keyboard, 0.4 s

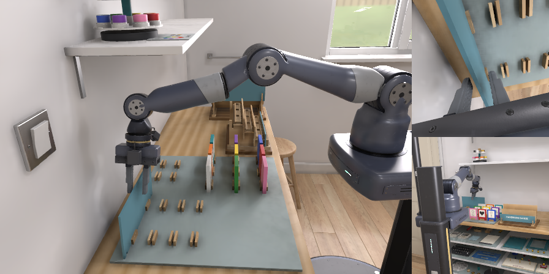R -197 463 712, -8 96 -26, 100 6 -8, 30. Base. Camera 581, -1 40 91, 100 2 0

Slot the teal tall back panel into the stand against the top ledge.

> f7
